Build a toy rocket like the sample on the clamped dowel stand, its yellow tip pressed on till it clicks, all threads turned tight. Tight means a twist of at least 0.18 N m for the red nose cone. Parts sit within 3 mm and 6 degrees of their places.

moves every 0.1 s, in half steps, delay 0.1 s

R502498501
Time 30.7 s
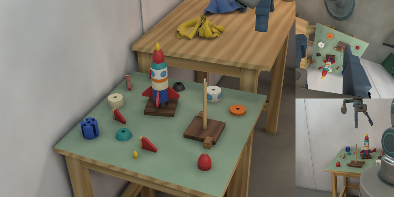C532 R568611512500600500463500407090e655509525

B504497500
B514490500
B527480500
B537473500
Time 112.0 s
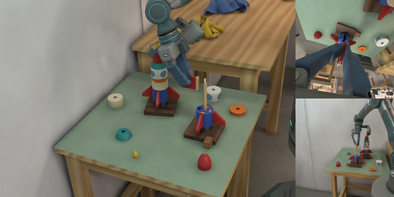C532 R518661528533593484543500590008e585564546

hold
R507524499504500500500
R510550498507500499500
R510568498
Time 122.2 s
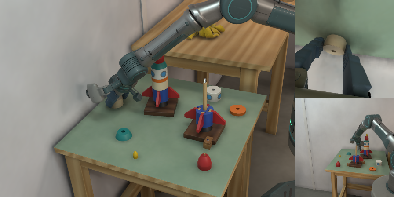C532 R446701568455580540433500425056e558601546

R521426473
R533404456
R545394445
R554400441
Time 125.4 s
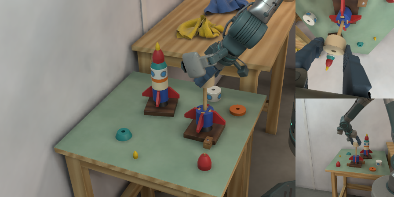C532 R525655517456581539433500426056e620547532

R504596502
R502592501
R503562499500500500500
R504528500
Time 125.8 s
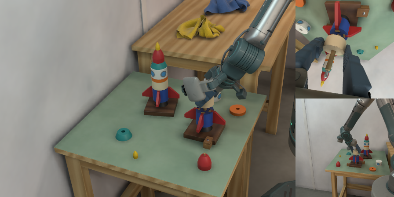C532 R525674517456581540433500426056e609553526

hold
R504502502500500500514
hold
hold
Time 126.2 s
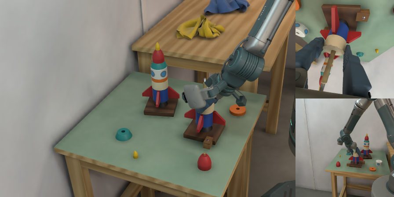C532 R525678517455580540433500426056e607554524

hold
hold
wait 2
R501496498
R498492495
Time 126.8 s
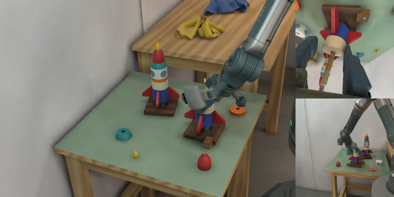C532 R525678517456580540433500426070e607555524

R504482488
R515470485498498499500
R533454486496492495500
R547442489491486491500
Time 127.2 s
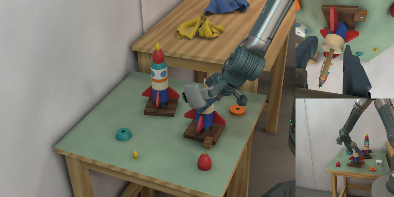C532 R526675515456581539433500425070e609553524

R563440502485478485500
R569450514483474482500
R569466528484474480500
R563484531484474480500
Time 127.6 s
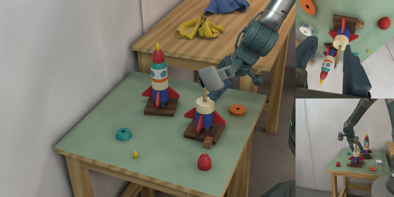C532 R537664515459587526445499417070e625545535

R555500536486474479500
R548510537488476480503
R542518536490478481500
R538524534492478482504
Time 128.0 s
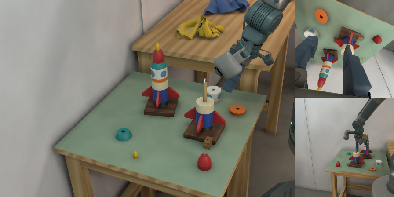C532 R548663522468594510461497408071e636542545

R536528535492476482500
R533534536492476480500
R534542539493476478500
R534552543494474477500
